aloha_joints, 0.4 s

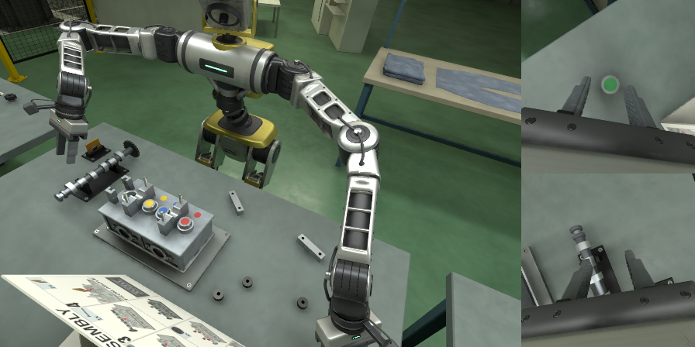R joints 90 69 -97 120 -117 73 66, 457 -302 124, 42 -8 -91, -19 -98 0, 49. L joints 87 54 -114 46 -90 50 41, 567 586 50, 31 30 -90, 69 -73 -1, 50. Torso joints 414. Base. Camera 788 447 681, -68 -27 -68, -44 89 9
[1.524, 0.944, -1.996, 0.801, -1.567, 0.871, 0.724, 0.46, 1.572, 1.211, -1.698, 2.093, -2.037, 1.268, 1.158, 0.45, 0.414, 0.000, 0.000, 0.000]

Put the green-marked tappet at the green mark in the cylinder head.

[1.524, 0.940, -1.995, 0.799, -1.566, 0.872, 0.726, 0.46, 1.572, 1.211, -1.697, 2.093, -2.036, 1.268, 1.157, 0.45, 0.414, 0.000, 0.000, 0.000]
